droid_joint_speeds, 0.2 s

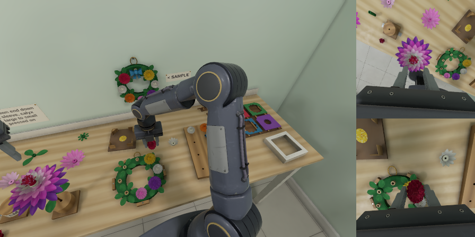R joints -12 37 2 97 -26 54 46, 479 -130 118, 0 -1 -100, -27 -96 1, 41. L joints -20 14 -17 80 -16 88 15, 447 268 343, 0 0 -100, 20 -98 0, 36. Torso joints 507. Base. Camera 44 -37 722, 62 -33 -72, -47 -88 0

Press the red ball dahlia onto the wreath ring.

[-0.38, 0.34, 0.08, -0.32, 0.02, 0.13, 0.41, 0.64, 0.00, 0.00, 0.00, 0.00, 0.00, 0.00, 0.00, 0.67, -0.001, 0.000, 0.000, 0.00]
